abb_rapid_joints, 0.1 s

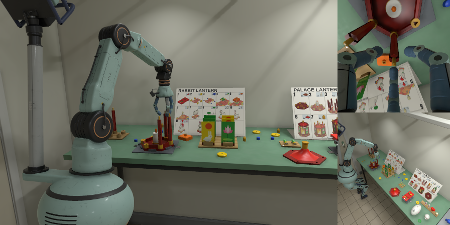R joints 21 12 96 5 62 -54, 432 -163 971, -1 0 -100, 86 51 0, 43, tips 0 -30 146, 26 15 146, -25 15 146. Torso joints 178. Base. Camera -892 -522 1274, 95 24 -21, 24 -97 -4
MoveAbsJ [21.1,12.3,96.2,4.5,61.9,-53.5], vmax, fine, tool0;
g_MoveTo 43.1;
Set_thumb [0.0,-29.9,146.2];
Set_index [25.8,14.6,146.2];
Set_middle [-25.1,14.7,146.1];
Set_torso [177.8];
Set_base [0.0,0.0,0.0];

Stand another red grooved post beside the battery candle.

MoveAbsJ [19.8,10.5,93.6,4.2,66.2,-47.3], vmax, fine, tool0;
g_MoveTo 45.5;
Set_thumb [0.0,-30.3,146.2];
Set_index [26.9,15.4,146.1];
Set_middle [-26.4,15.6,146.1];
